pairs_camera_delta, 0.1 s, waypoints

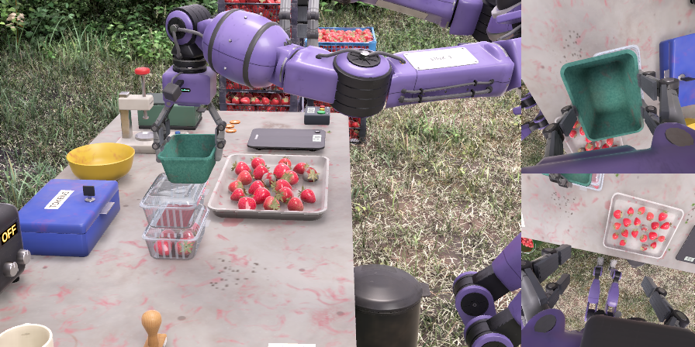R 81 -263 1461, 1 93 36, 10 -36 93, 128. L -137 -43 1405, -2 93 38, -99 -6 10, 96. Camera 678, -1 -93 -36

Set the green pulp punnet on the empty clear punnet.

R: position x=+0 y=+0 z=+0 grip=+1 | L: position x=-34 y=+4 z=+7 rotation rx=-0.5 ry=-0.1 rz=+0.3 grip=-2
